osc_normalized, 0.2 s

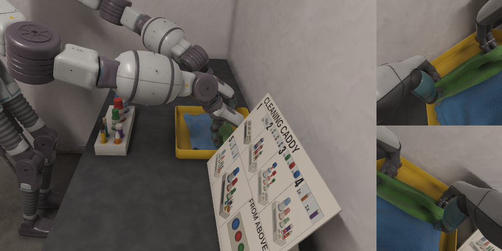R 913 -366 26, -3 0 -100, 100 -2 -3, 41, tips 21 28 152, 30 90 154, 6 89 154. L 916 -167 25, 1 0 -100, -100 1 -1, 10, tips 23 -50 148, 29 -79 152, 6 -82 152. Base. Camera 716 -1167 611, 6 84 -54, 100 -4 6

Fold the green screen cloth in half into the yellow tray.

[0.000, 0.001, -0.002, 0.006, -0.003, 0.000, 0.83, 0.009, 0.078, -0.021, -0.004, -0.050, -0.014, 0.000, -0.026, -0.010, -0.001, -0.002, 0.002, 0.000, 0.000, 0.000, 0.81, -0.008, 0.056, 0.024, 0.000, -0.023, 0.009, 0.000, 0.000, 0.000, 0.000, 0.000, 0.000]
